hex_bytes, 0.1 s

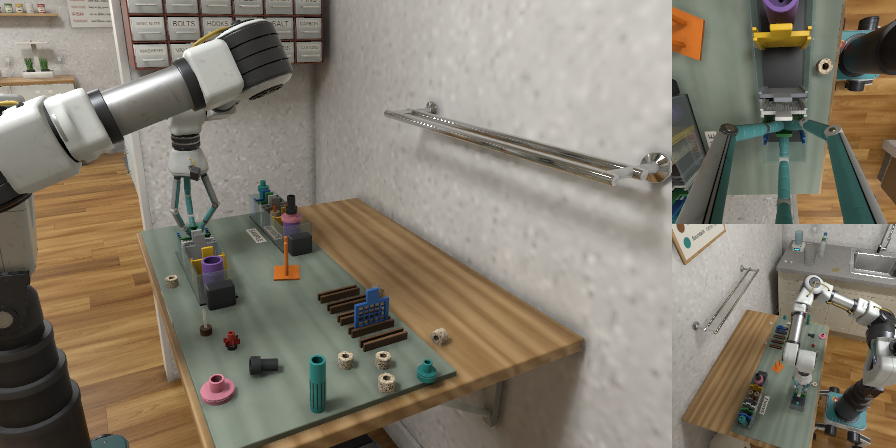R -328 458 1083, -3 100 6, -100 -3 8, 2, tips 0 -6 198, 5 2 199, -10 6 200. Base. Camera 1332, 0 38 93, 100 0 0

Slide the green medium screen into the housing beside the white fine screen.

800800800800800800FFF8007D980083480D80D7BF81B80D800800800
